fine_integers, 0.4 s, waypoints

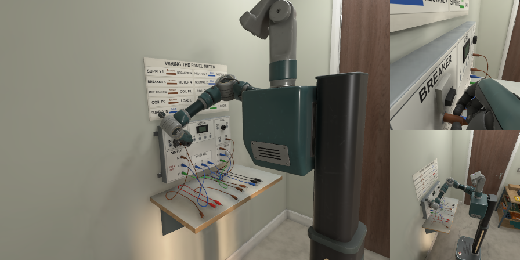R 600 -2 244, 63 -13 -77, -3 -99 14, 2, tips 14 35 105, 18 58 109, 6 45 63, -10 44 56, -22 42 51. Base. Camera -235 580 474, 76 -63 -15, -64 -76 -6
60040,-232,24395,28260,352,9994,191,1389,3492,10507,1812,5819,10918,615,4547,6288,-987,4370,5580,-2227,4239,5092,0,0,0

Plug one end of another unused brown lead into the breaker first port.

60139,-410,24274,28273,351,9964,1230,1482,2664,10656,1719,6616,10811,615,4447,6639,-987,4220,5880,-2177,4089,5342,0,0,0
